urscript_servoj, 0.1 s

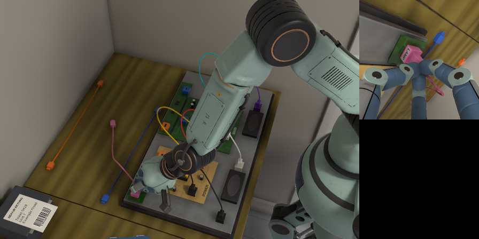R joints -31 35 120 -123 23 149, 492 224 899, 58 2 -81, 81 1 58, 0, tips 0 -6 145, 8 4 147, -7 4 147. Torso joints 306. Base. Camera 196 781 1907, 20 -61 -76, -95 -32 0
servoj([-0.5442, 0.6152, 2.1001, -2.1438, 0.4006, 2.6003])
rq_move(255)
set_thumb([0.000, -0.006, 0.145])
set_index([0.008, 0.004, 0.147])
set_middle([-0.007, 0.004, 0.147])
set_torso([0.306])
set_base([0.000, 0.000, 0.0000])

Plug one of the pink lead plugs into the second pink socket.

servoj([-0.5431, 0.6135, 2.0994, -2.1388, 0.3987, 2.5952])
set_thumb([0.000, -0.004, 0.144])
set_index([-0.001, -0.001, 0.142])
set_middle([0.000, 0.001, 0.143])
set_base([0.000, 0.000, 0.0001])
